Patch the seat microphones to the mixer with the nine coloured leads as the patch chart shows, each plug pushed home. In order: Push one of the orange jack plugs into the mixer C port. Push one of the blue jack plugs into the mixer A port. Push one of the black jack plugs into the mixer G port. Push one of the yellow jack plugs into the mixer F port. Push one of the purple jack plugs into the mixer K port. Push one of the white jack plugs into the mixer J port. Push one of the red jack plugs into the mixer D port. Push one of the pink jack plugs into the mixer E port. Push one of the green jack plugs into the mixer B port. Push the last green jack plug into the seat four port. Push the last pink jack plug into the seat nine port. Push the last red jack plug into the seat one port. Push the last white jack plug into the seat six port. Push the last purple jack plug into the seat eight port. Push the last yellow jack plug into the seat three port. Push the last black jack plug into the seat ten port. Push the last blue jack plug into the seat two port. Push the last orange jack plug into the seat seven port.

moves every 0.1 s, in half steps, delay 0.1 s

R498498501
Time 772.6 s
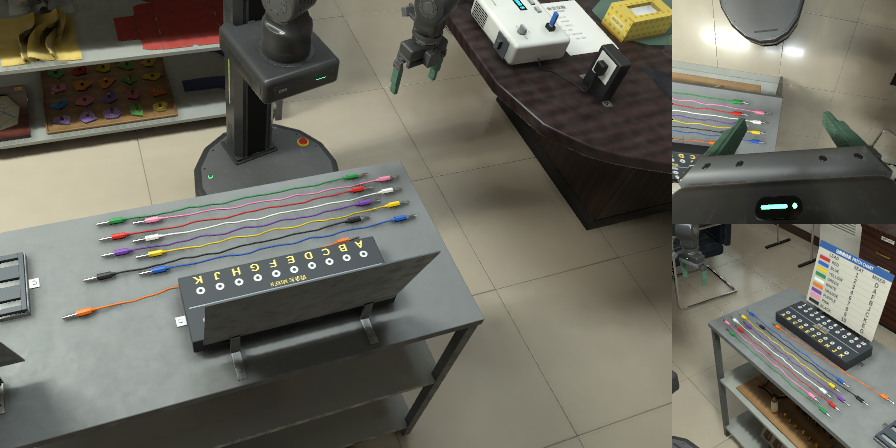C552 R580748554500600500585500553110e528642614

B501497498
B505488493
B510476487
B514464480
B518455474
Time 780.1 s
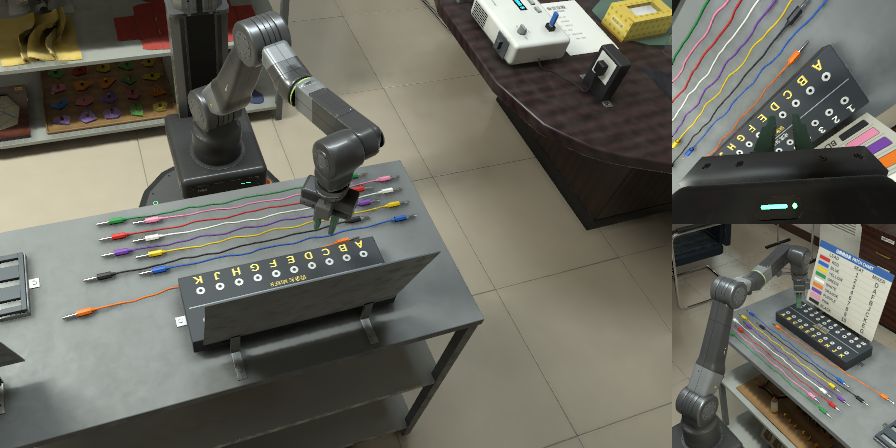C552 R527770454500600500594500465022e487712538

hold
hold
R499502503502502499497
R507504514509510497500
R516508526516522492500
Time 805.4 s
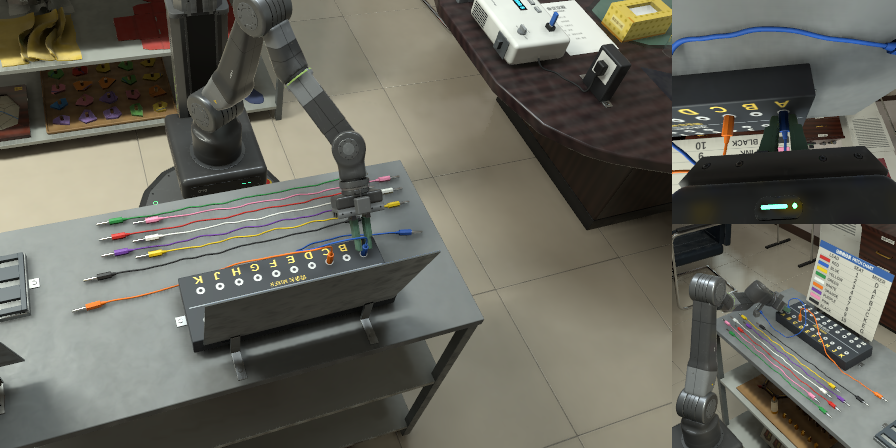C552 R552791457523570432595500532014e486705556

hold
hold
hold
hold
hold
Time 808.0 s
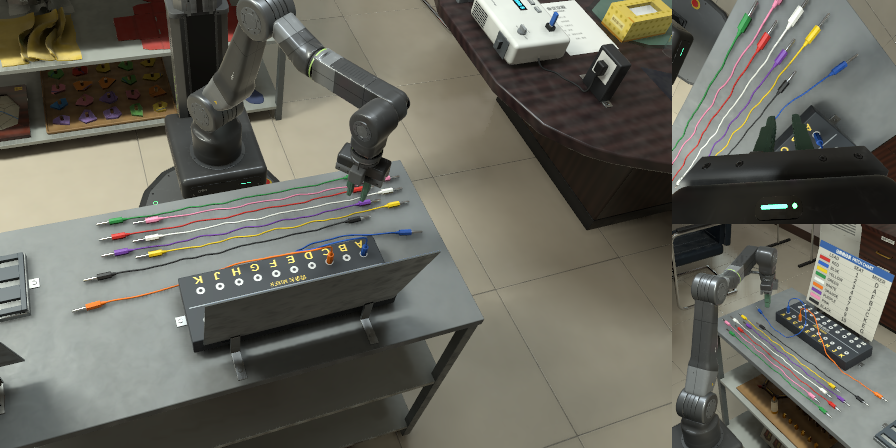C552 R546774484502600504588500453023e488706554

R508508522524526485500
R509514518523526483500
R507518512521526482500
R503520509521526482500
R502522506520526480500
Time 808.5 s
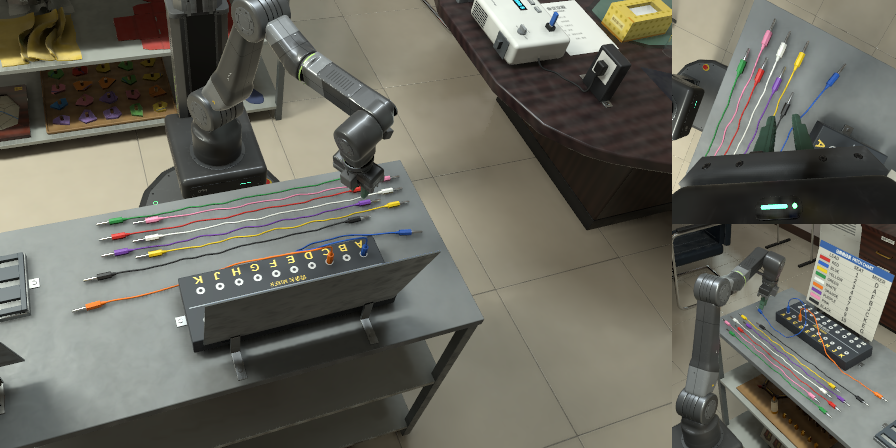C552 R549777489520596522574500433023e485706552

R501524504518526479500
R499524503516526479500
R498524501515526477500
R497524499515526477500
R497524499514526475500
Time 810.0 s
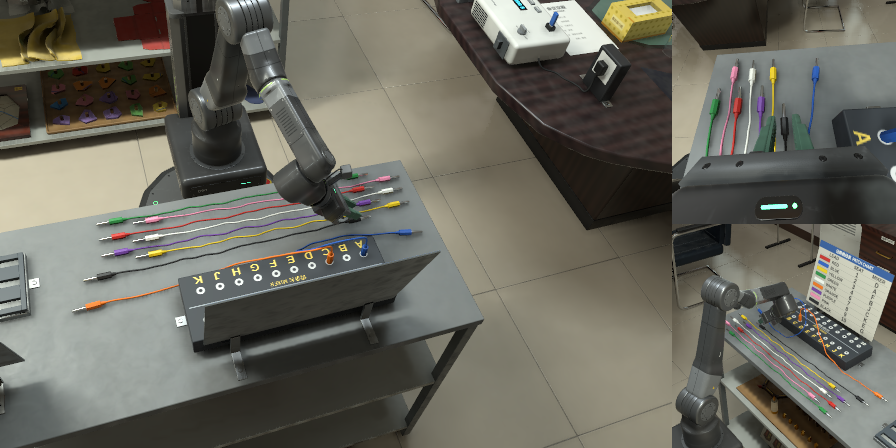C552 R549796489567570525535500406023e477705548

R498532501500502500500
R498528501
R497522503
R498516501
R498506501
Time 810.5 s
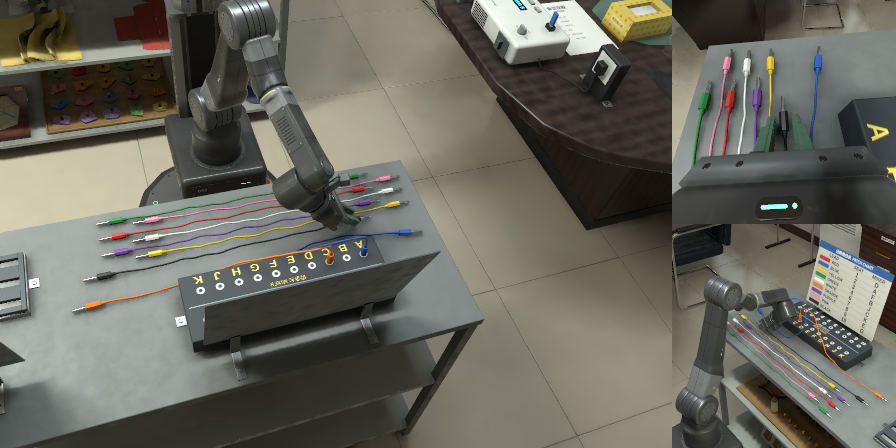C552 R549803489568569524534500406023e478707545

hold
R499500503500500500477
hold
hold
hold
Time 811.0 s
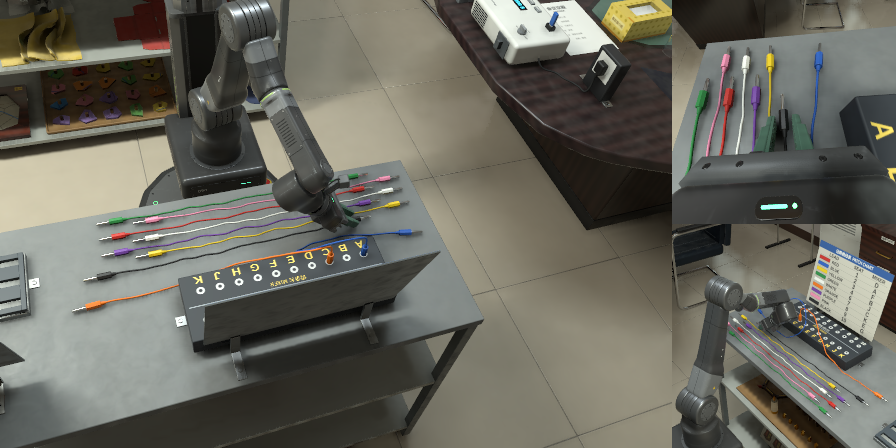C552 R549804489568569524534500406023e479707544

hold
hold
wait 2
R497482499
R496462500499498503500
R492450501495490510500
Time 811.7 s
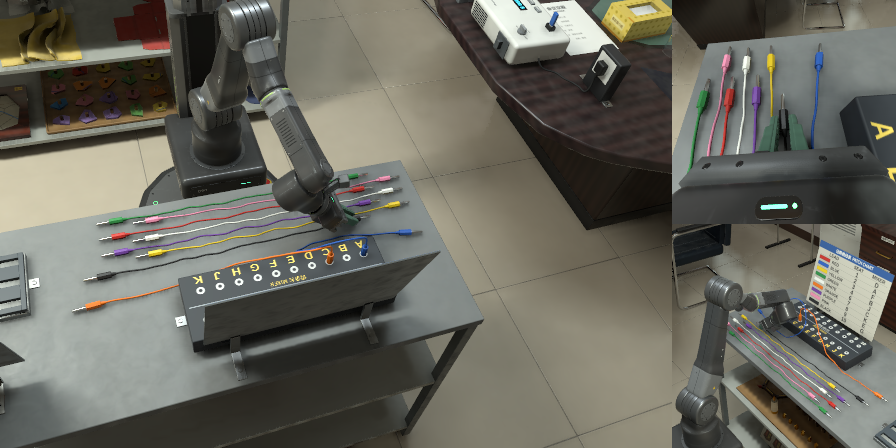C552 R549803489568569524534500406014e478707545

R490448502492480518500
R486448503489474523500
R482450503488474524500
R476454498487474522500
R468458495485474523500
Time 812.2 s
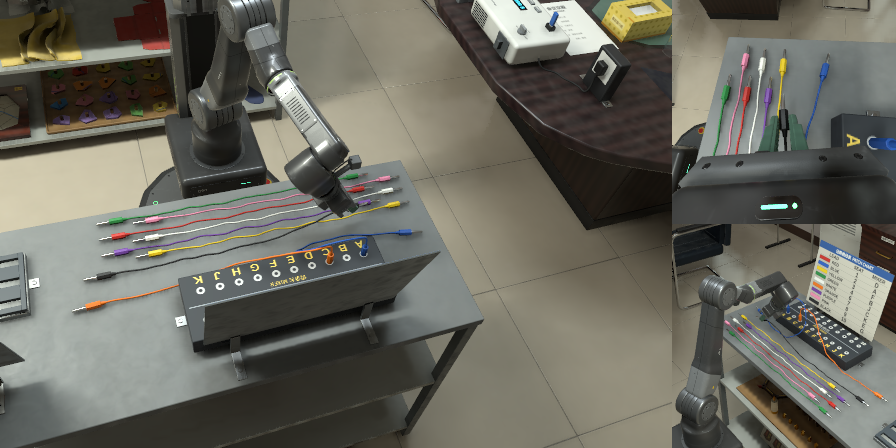C552 R546790489551581529549500413014e478705550

R459464492485474523500
R453470490484474521500
R450476486482472520500
R446482486482472520500
R443486485479474518500
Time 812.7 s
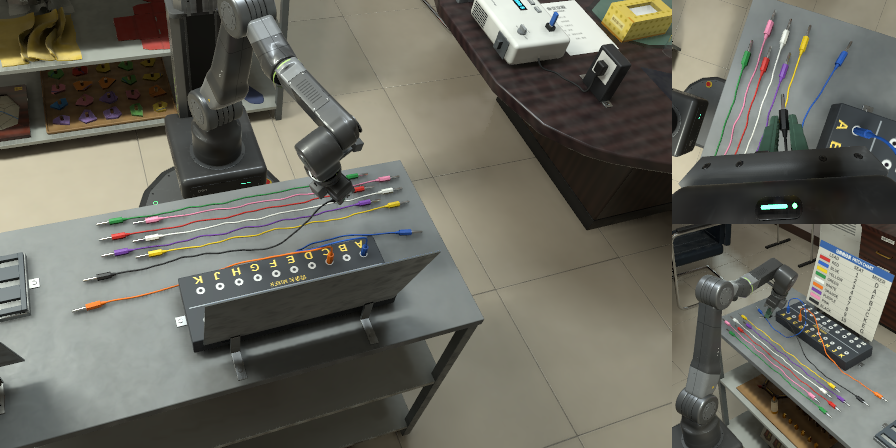C552 R535781486527593525569500428014e478704552

R442488483479474518500
R443490485478474517500
R442492483478474517500
R440494482476474515500
R442494481475474513500
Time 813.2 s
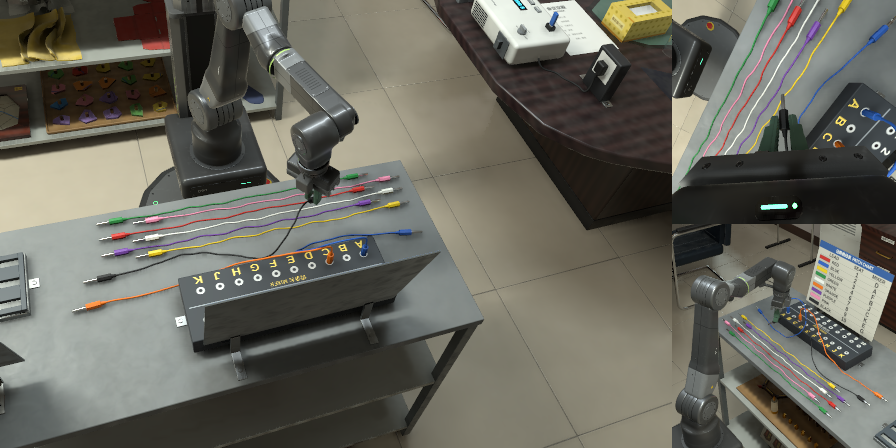C552 R520778482507599511585500447014e475702557

R442494481474474512500
R441494479476474511500
R442496477476474509500
R443496474473474508500
R445494473473474508500
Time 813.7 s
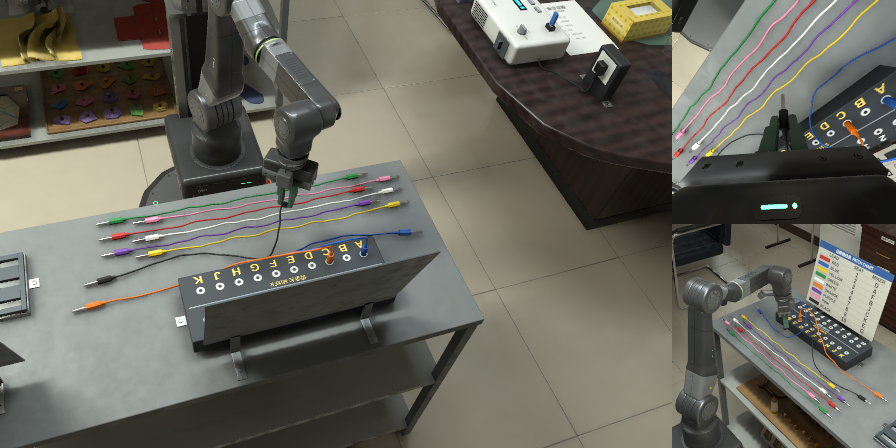C552 R504777476496599489595500469014e468699564

R446492471472474506500
R450492468474474503500
R453492464474474503500
R459492458473474502500
R467492452472474500500
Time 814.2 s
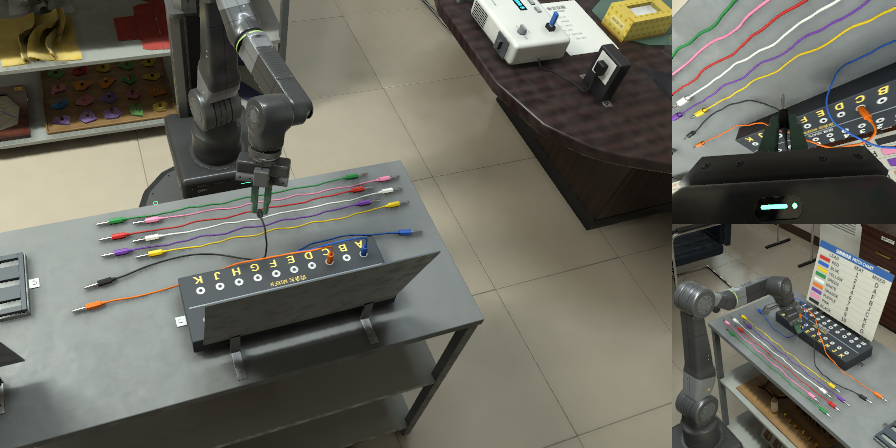C552 R490776467497593464600500494014e461698572

R482492447472476500500
R500492442471476498500
R513494442473474495500
R517494442473474495500
R518496440475476495500
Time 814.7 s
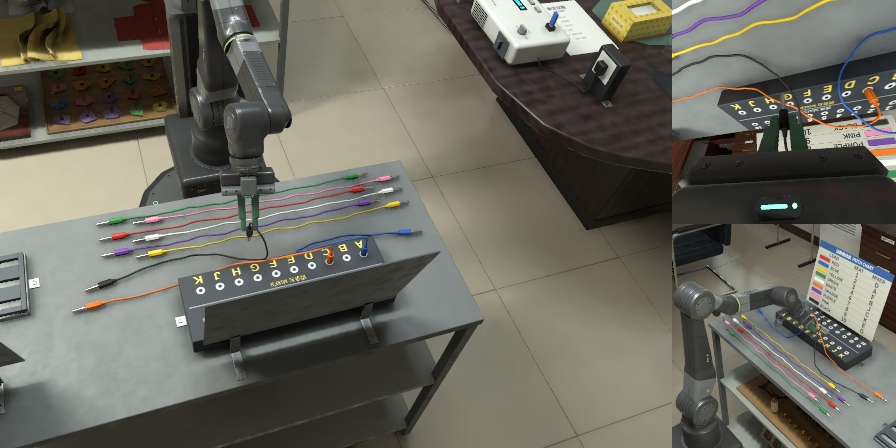C552 R487774452510581442598500518014e460698571

R520502439478480493500
R519516448488488496500
R513528461
R508534480
R502532495
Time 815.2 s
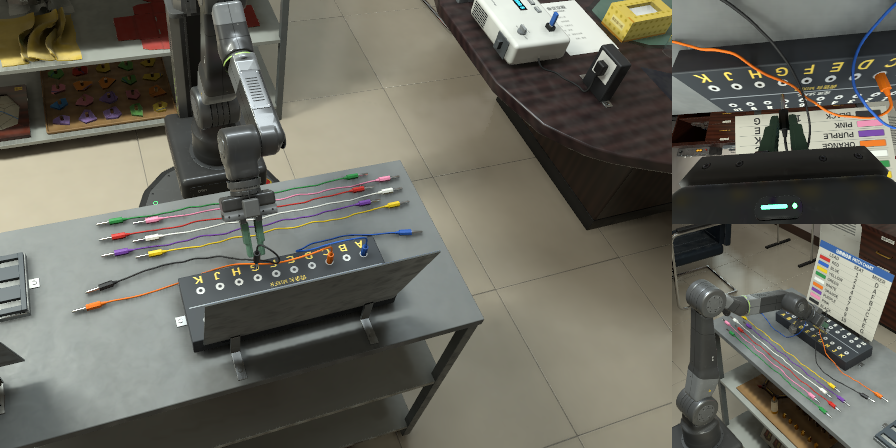C552 R492777438522571433595501532014e463700561

R501518502
hold
hold
hold
hold
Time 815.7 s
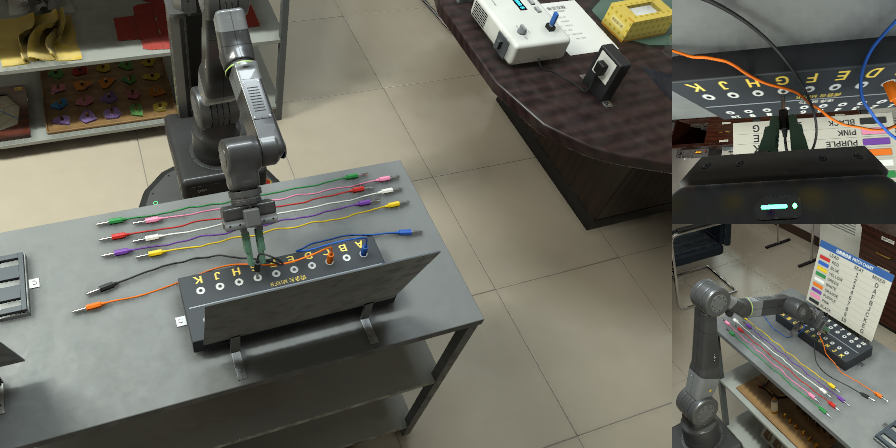C552 R492781437522571433595501532014e464700558

hold
R501498502
hold
hold
hold
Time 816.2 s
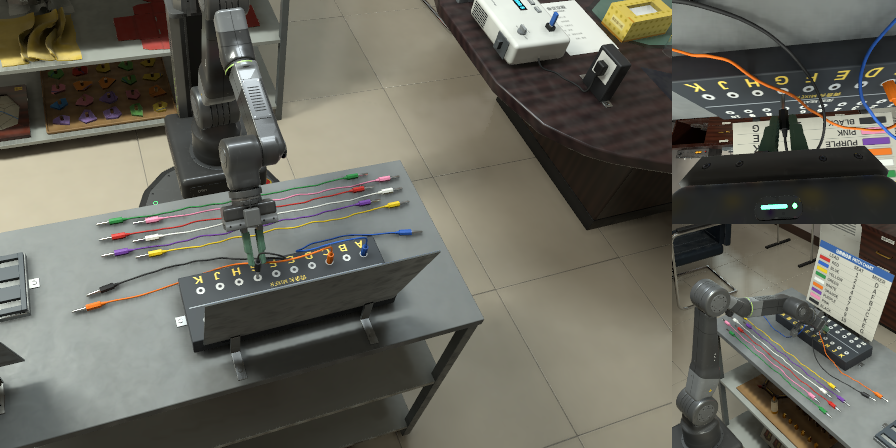C552 R492781437522571433595501532014e464700558

hold
hold
R501502502
R501504502502500499500
R501506502
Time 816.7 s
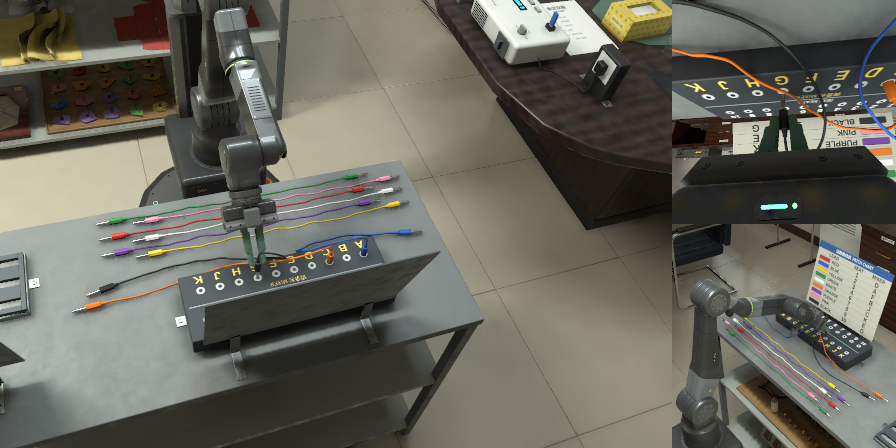C552 R492781437522571433595501532014e464700558

R501508502
R501516502
R499522503
R499528503
R499532503
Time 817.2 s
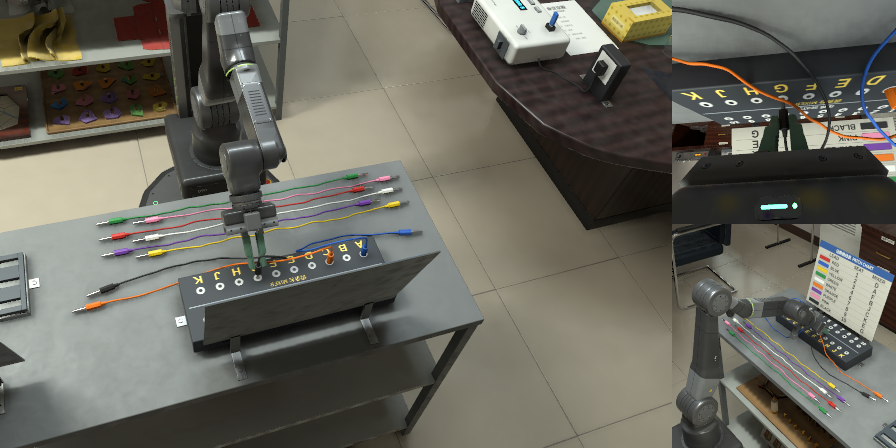C552 R493785437522572434595500532014e465701557

R500538500
R499538503
R500532500
hold
R499506503504500500500
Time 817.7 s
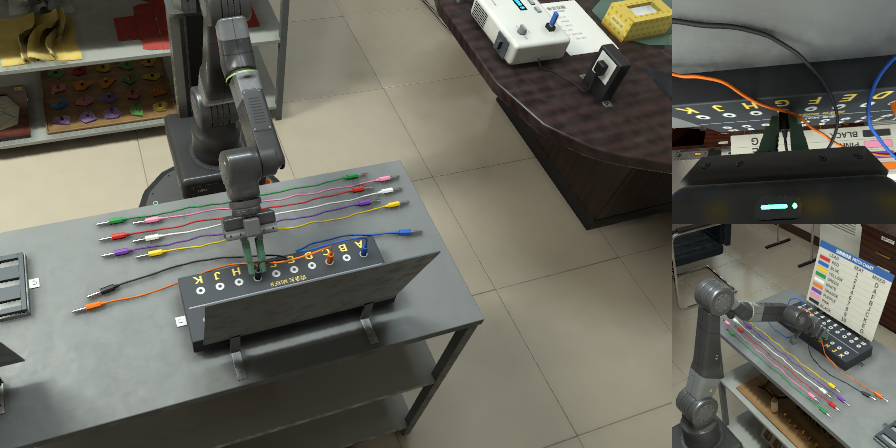C552 R493790437523570432595500532014e466701554

R499496503
R499494503
hold
hold
R501494502500500500510
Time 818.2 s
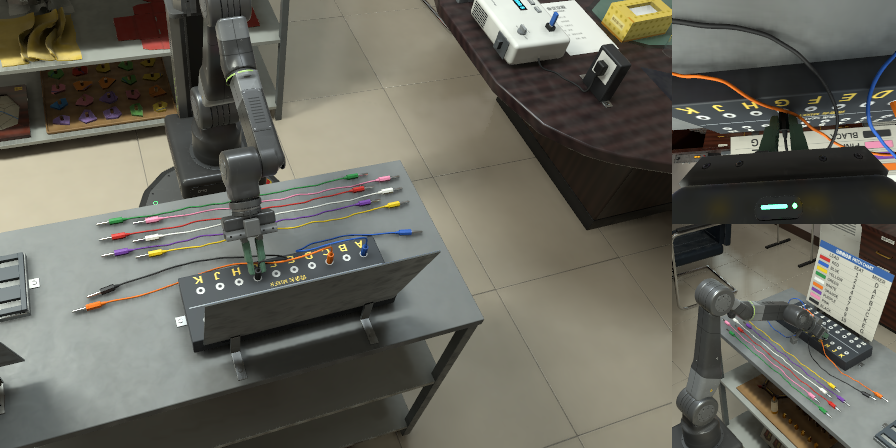C552 R493790437522572434595500532014e466701555

R501494502500500500509
hold
hold
R499498503
hold
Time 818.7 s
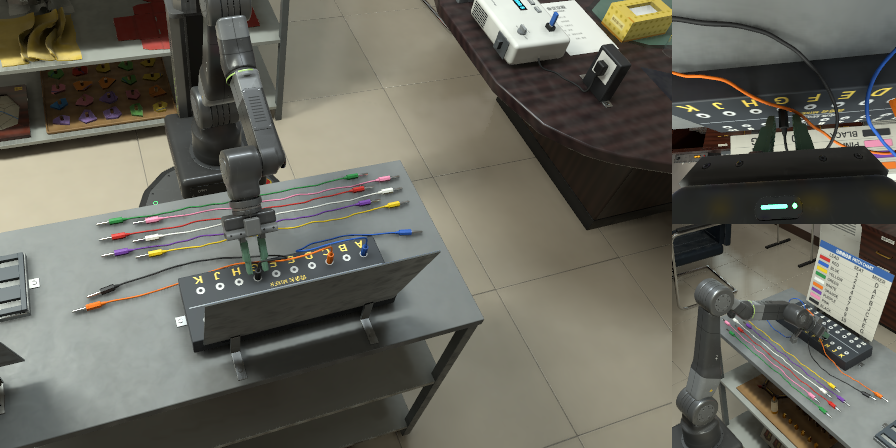C552 R493789437522572434595500532023e466701555

hold
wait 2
R495484515
R489470528
R484464538508492504500
R484466538518482508500
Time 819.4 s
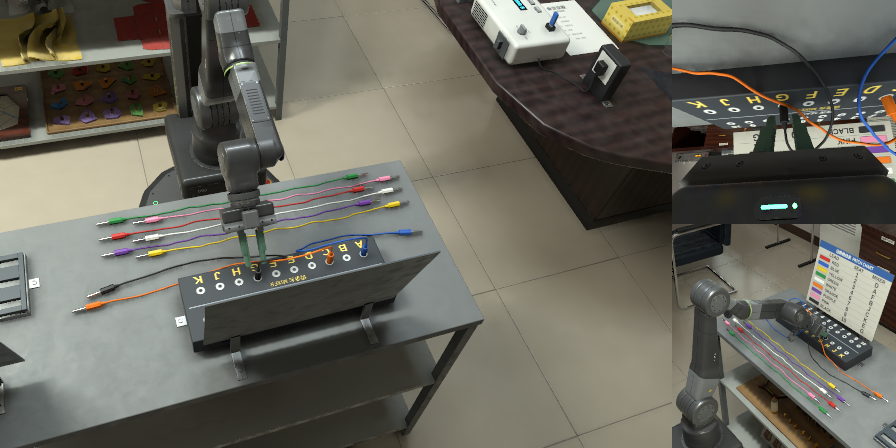C552 R491786441523572435595500532023e464700559

R485468540523474511500
R486470542525472510500
R484474544524472512500
R483478545525472514500
R479484542523472517500
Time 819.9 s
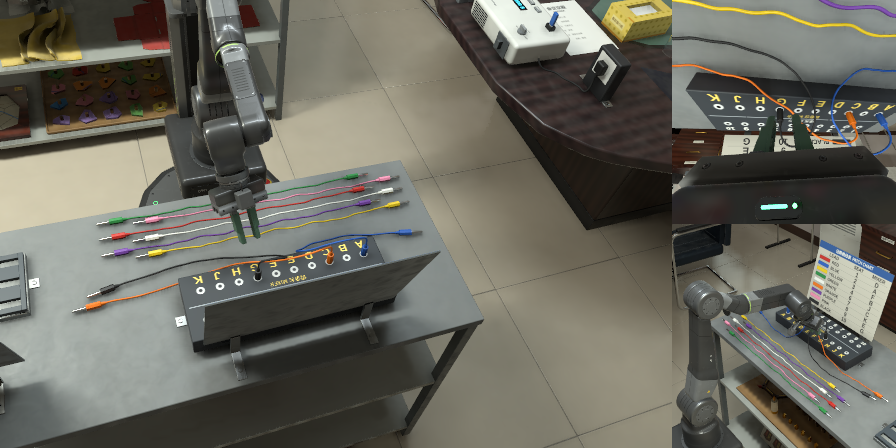C552 R487778452527586457584500554023e460699565

R472486538521474518500
R462488531521474518500
R457490522522472520500
R452494514520472520500
R450496508518474521500
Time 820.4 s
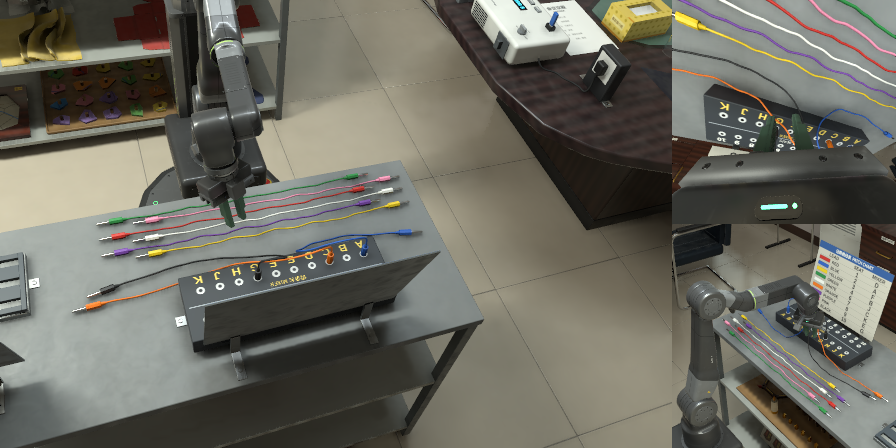C552 R478775460520596481568500573023e460699563

R448498504517474522500
R449498502515474524500
R451500499515472524500
R450500497513472525500
R449500495512474526500
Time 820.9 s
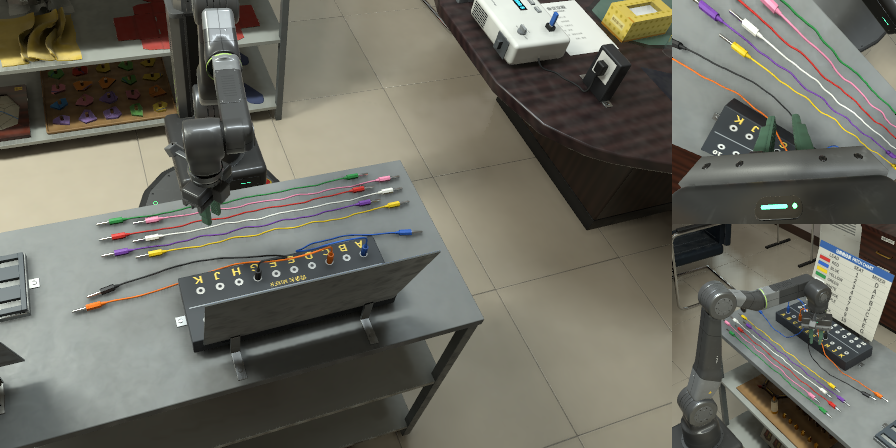C552 R464774460502600499547500588023e461701554

R451498495512474526500
R451500495509474524500
R451502495507474525500
R451504495506474528500
R453504494506472528500
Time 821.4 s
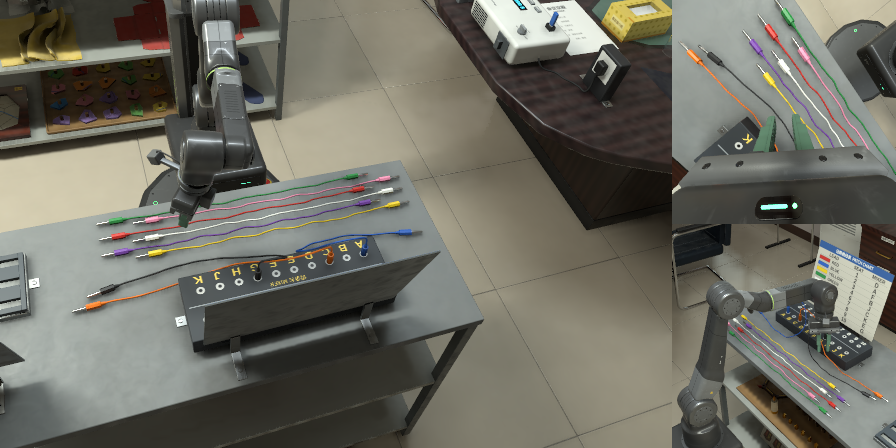C552 R451775459478597506524500597023e462703547

R455506493503472526500
R453510494502474527500
R456514495500474528500
R458518496500474528500
R464524496498474529500
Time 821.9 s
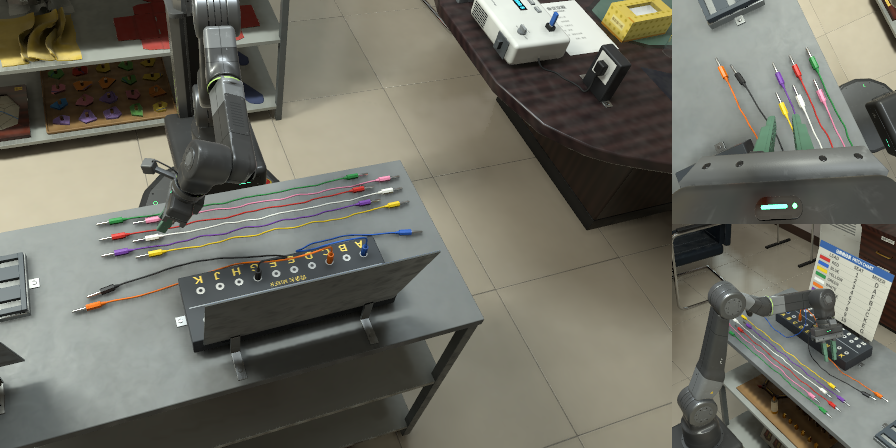C552 R439778457454589500499500600023e462704546

R471532496498472529500
R482538498495472527500
R491542499495474525500
R496544501493478522500
R498546501494482517500
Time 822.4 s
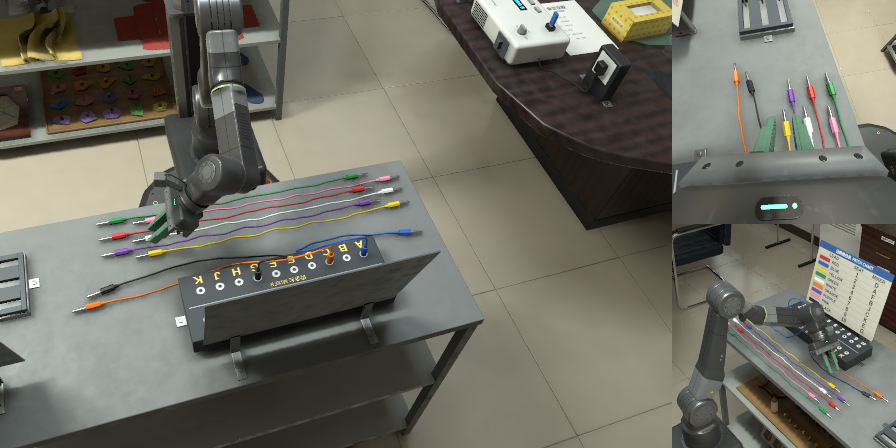C552 R433788456435574484475499597023e463704547

R501540502495488510500
R501530502
R501514502500500500500
R501504502
hold
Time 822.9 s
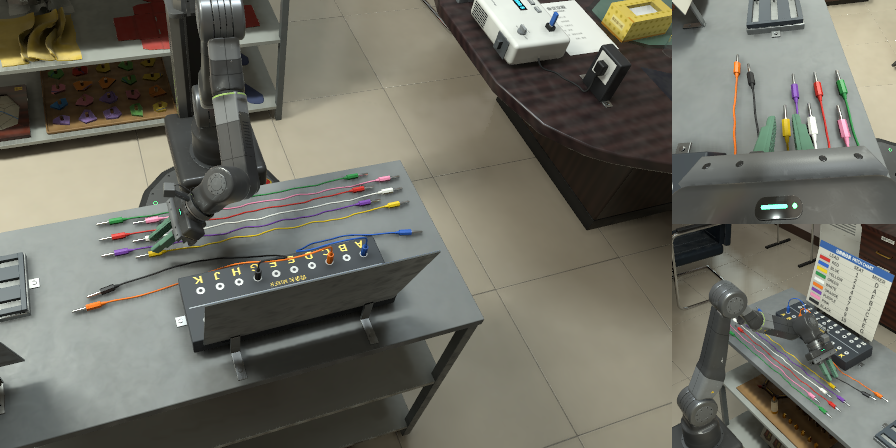C552 R433796456432570478469500595023e464705544

hold
R499512503
R500526504
R500532504500498500500
R501530502
R501522502
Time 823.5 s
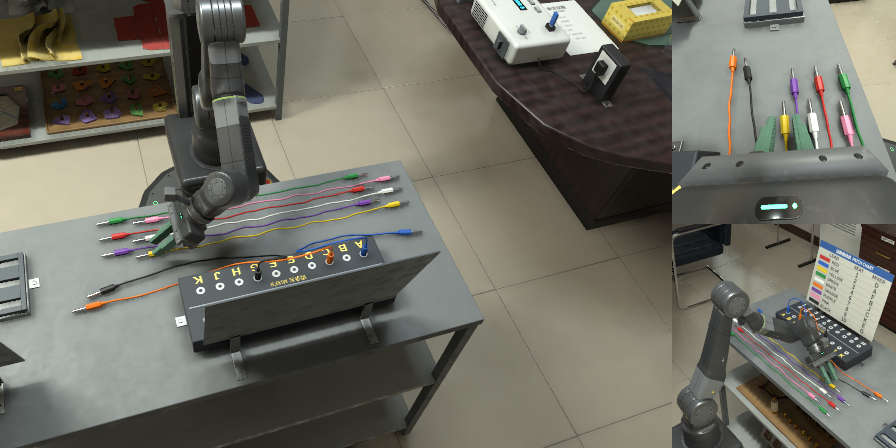C552 R433800456432570477468500595023e465706542

R501516502
hold
hold
hold
R499500503500500500477
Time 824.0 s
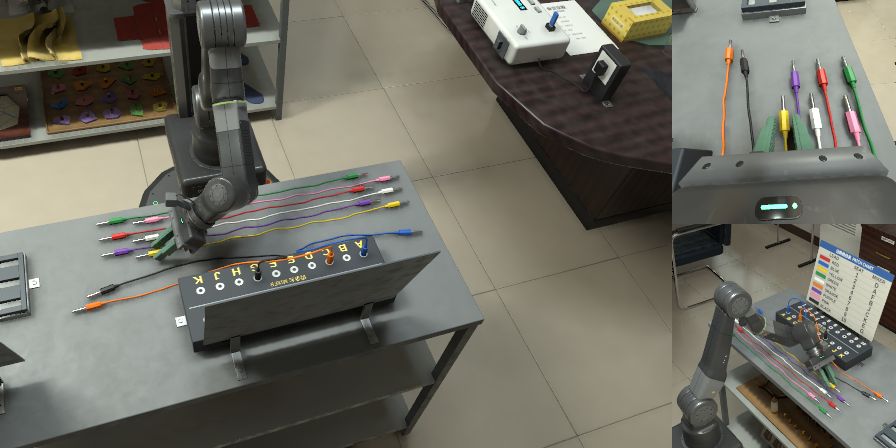C552 R433804456432570477468500595023e465707540

hold
hold
hold
hold
R500498500
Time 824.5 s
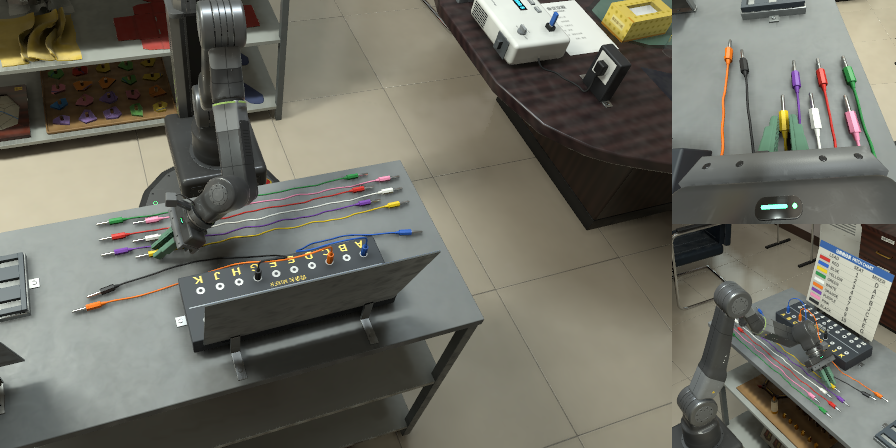C552 R433804456432570477468500595014e465707540

hold
hold
hold
R501480504
R504464505499502498500
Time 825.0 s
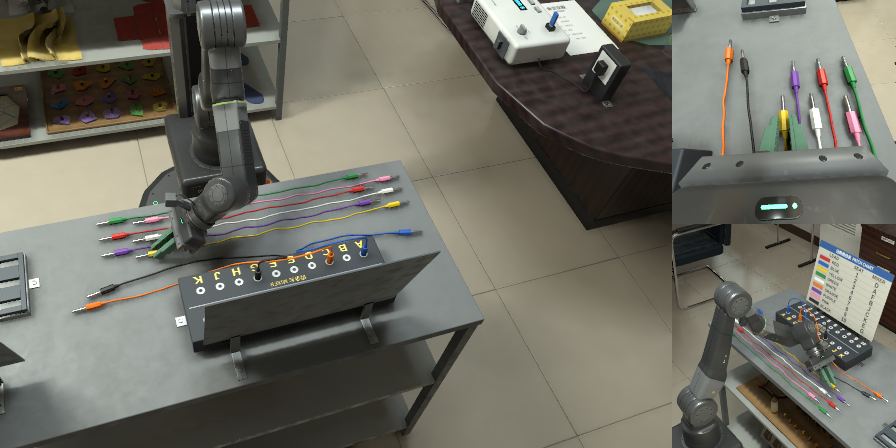C552 R433804456432570477468500595014e465707540

R507456506503512490500
R507458508506522481500
R510460509505526475500
R512460508505526473500
R516462509505526473500
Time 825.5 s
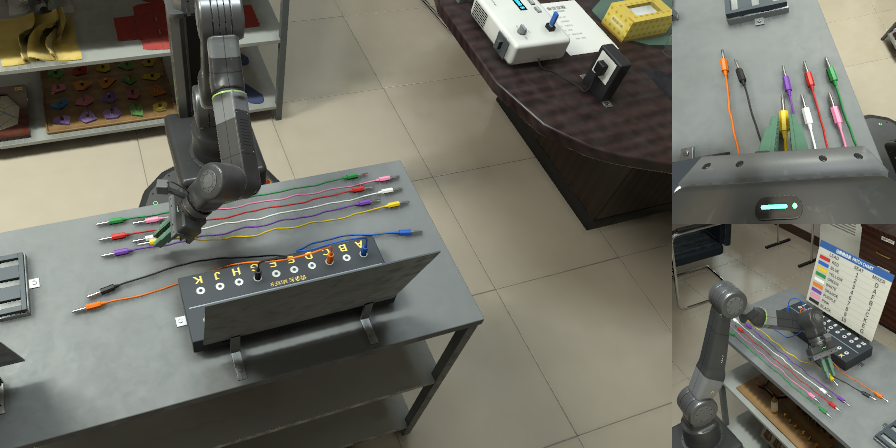C552 R435793458441580489483500599014e464705544

R521466511503526473500
R528470511501526474500
R532474512501526474500
R538478509498526473500
R540482511497528474500
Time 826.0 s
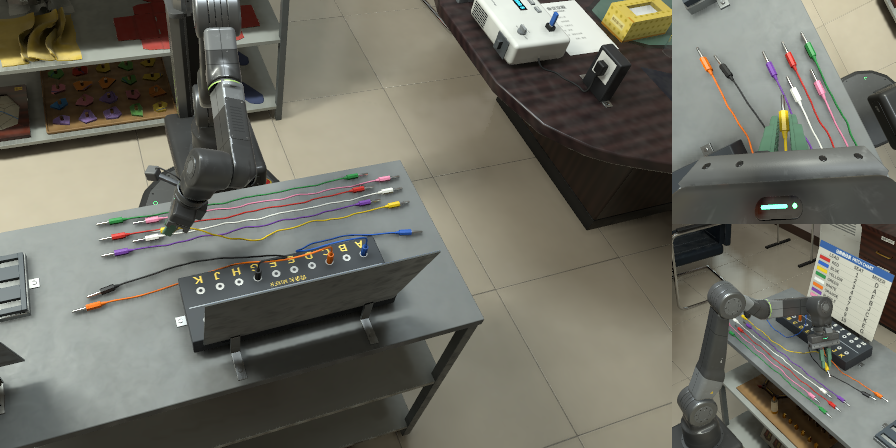C552 R442785460461592503507500600014e462704546

R543484512497528474500
R545486511495526474500
R544488509492526473500
R546490509492526473500
R548492508492526473500
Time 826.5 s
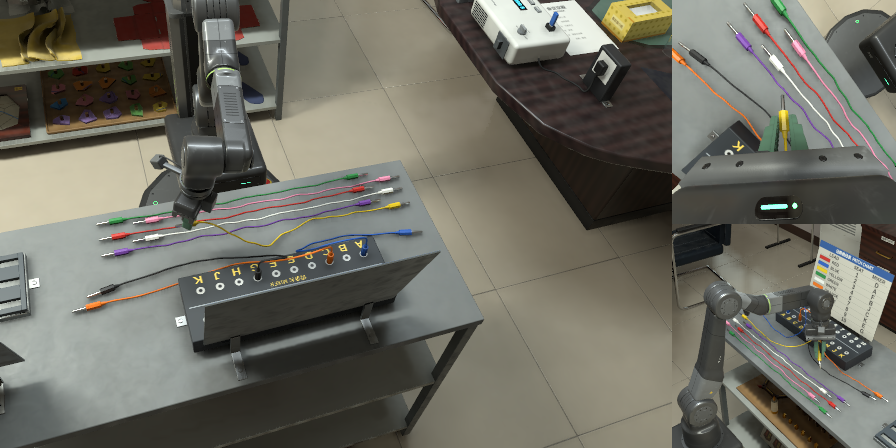C552 R454782462486599504532501595014e461703549

R548492510491526476500
R548492510487526477500
R550492507487526475500
R550494507485526476500
R549494505485526478500
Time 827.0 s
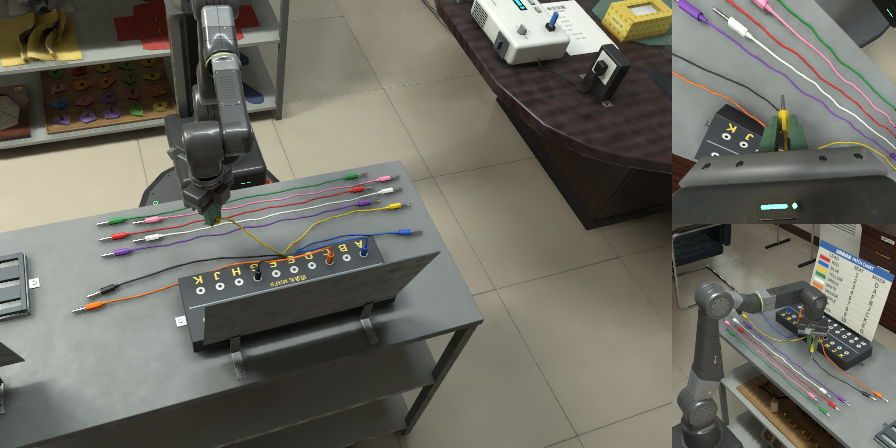C552 R468780464508599494554500584014e460700556

R548494503483526478500
R549494501482526479500
R549494499482526479500
R550492496480526482500
R549494495479526482500
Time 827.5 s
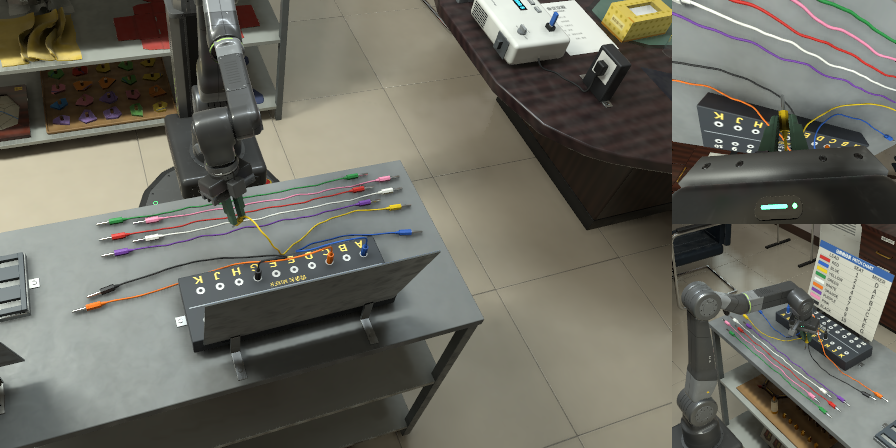C552 R481779464523594474573500568014e459698567

R548496493479526482500
R546496487479526484500
R544498481477526485500
R539500473476526488500
R532502467476526488500
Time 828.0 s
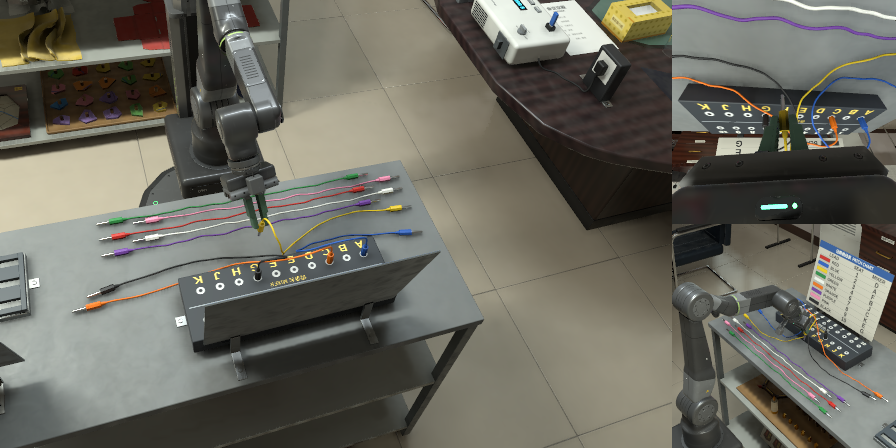C552 R494778460527582450588500548014e459697573

R526506456477524489500
R524508449480520492500
R522510445488512496500
R520510446
R514508452497500499500
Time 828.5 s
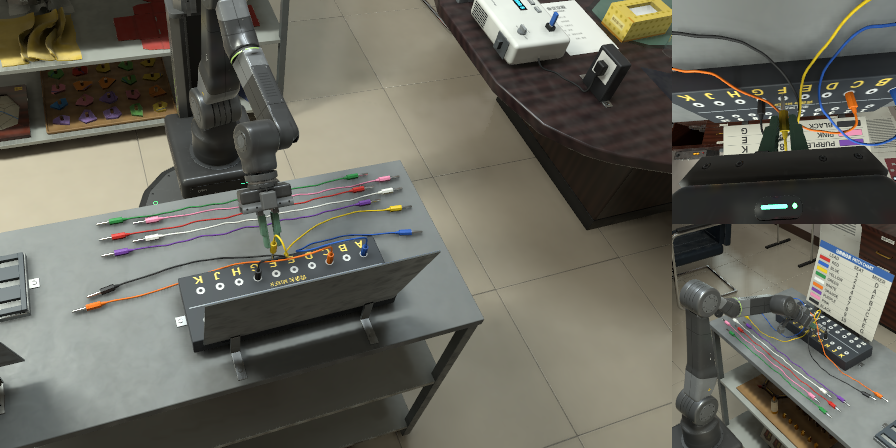C552 R501780447522572434595501532014e463699567

R509508467
R505502483
hold
R499498503
hold
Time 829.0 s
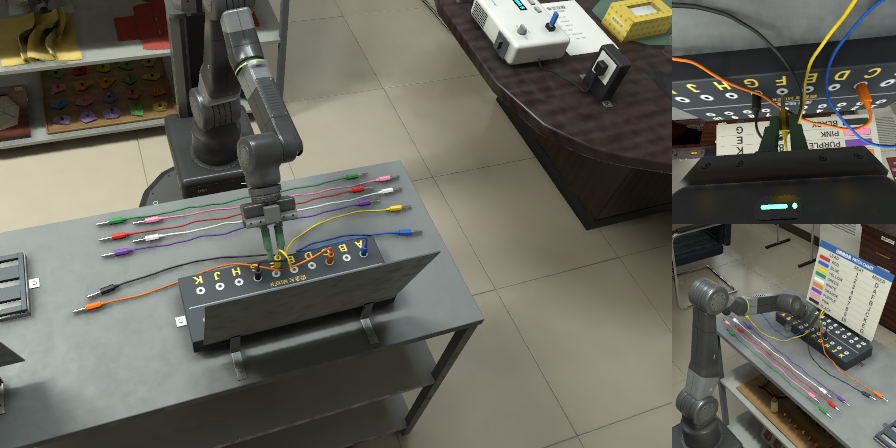C552 R503782440522571434595500532014e467700559

hold
R501500487
R504502471502500499500
R506504459
R506502457
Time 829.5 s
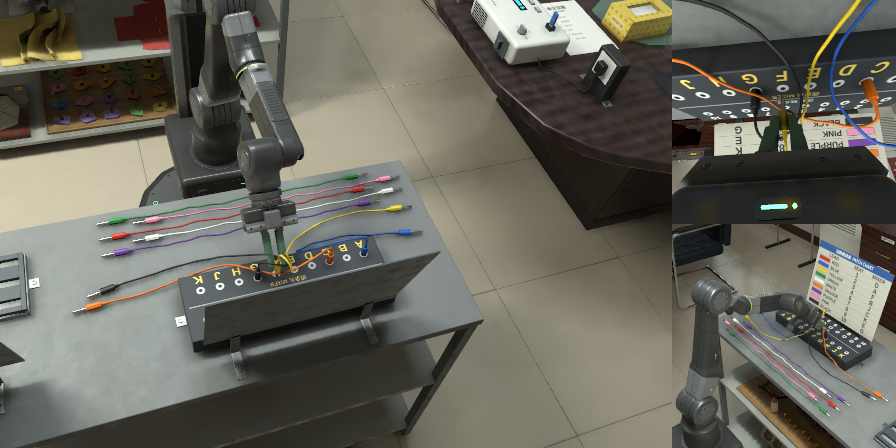C552 R503782436523572434595500532014e468701557

R503500473
R499498498
R495496527
R493496545
R493494543
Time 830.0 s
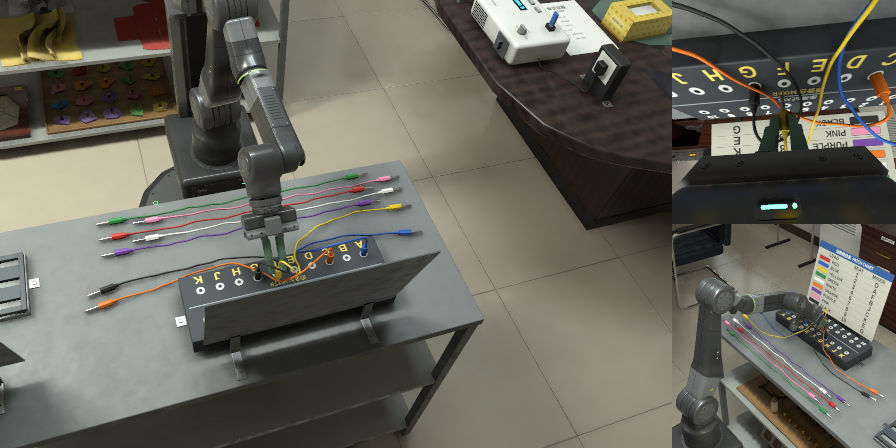C552 R503782435523572434595500532014e469702554

R495496532
R496498518
hold
hold
hold
R500502500
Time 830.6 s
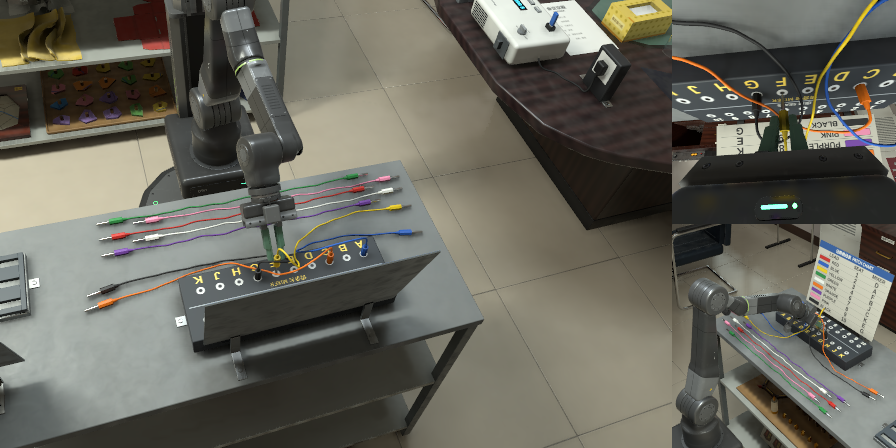C552 R502782441523572434595500532014e467700559

R502506499
R500508500
R500508500
R498514501
R501522502
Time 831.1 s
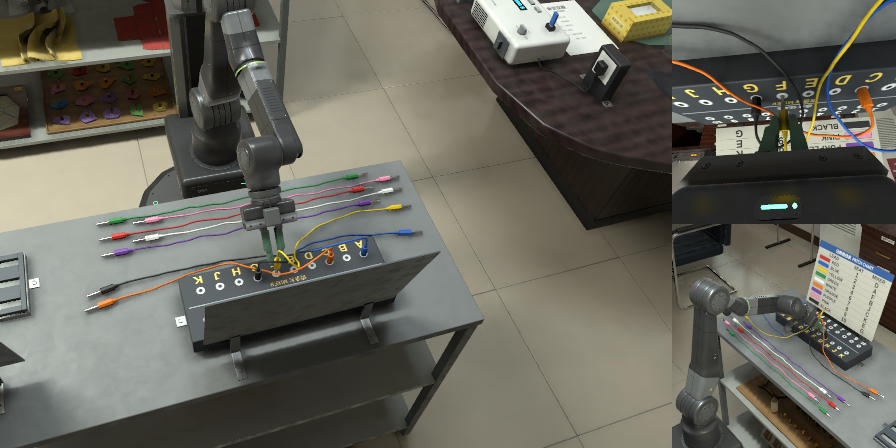C552 R503784440523572434595500532014e467701558

R501528502
R499534503
R499538503
R499542503
R500534500
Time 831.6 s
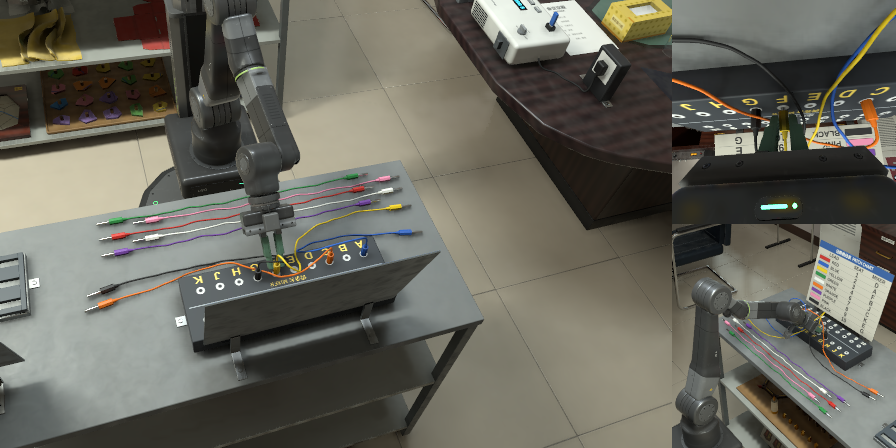C552 R503790440523570433595500532014e468701556

R500516500
R500506500
R501498502
R501494502
hold
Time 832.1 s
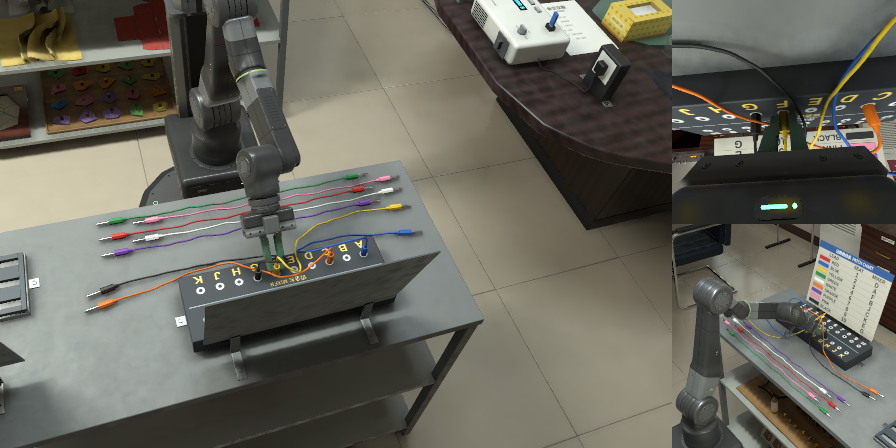C552 R503791440522572434595500532014e468702555

hold
R501494502500500500510
R501494502500500500509
hold
R501494502497500499500
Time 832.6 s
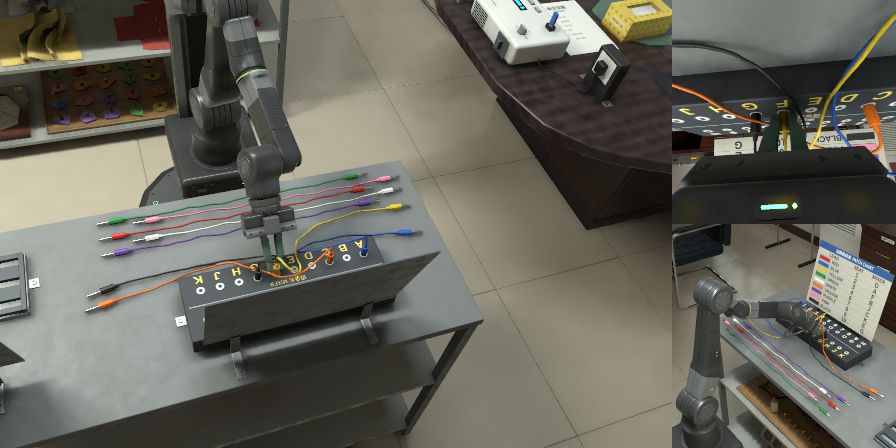C552 R503790440522572435595500532019e469702555

R499500503
hold
hold
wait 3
R495484515
R489470528503498501500
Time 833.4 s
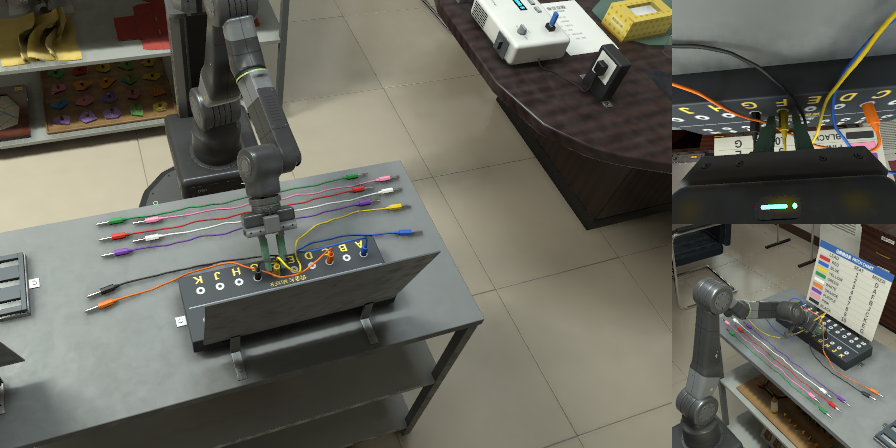C552 R503790440522572434595500532023e469701556

R483458540508490504500
R481458547517482506500
R480462554523476511500
R480466554524474512500
R475472554524472512500
